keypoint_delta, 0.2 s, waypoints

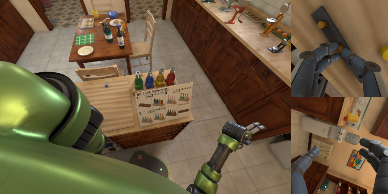R 608 636 165, 94 24 25, 12 -91 41, 80, tips 0 -49 145, 12 47 146, -12 48 146. L -556 838 271, -5 99 -10, 45 11 89, 3, tips 0 11 145, 12 -11 147, -12 -6 146. Base. Camera 885, 0 85 53, 100 0 0

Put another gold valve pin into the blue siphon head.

R501501500499503498500495502t500499500i500500500m500501500 L500470500498500496502500504t500494498i500507498m500501499 B500500500
